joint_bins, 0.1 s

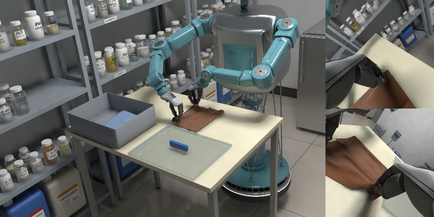R joints 76 35 -85 72 109 -58 -65, 530 -148 41, 0 -1 -100, 1 100 -1, 0, tips 16 43 122, 20 56 124, 4 53 122. L joints 67 4 -89 92 61 -52 -3, 345 -154 40, 0 -2 -100, 1 100 -2, 0, tips 15 -42 125, 22 -53 126, 4 -51 126. Torso joints 300. Base. Camera 1858 994 953, -66 -61 -44, -63 76 -12

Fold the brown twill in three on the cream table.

128 128 128 128 128 128 128 0 128 128 128 128 128 128 128 128 128 128 128 128 128 128 128 128 0 128 127 127 128 129 127 128 128 128 128 128 128 128
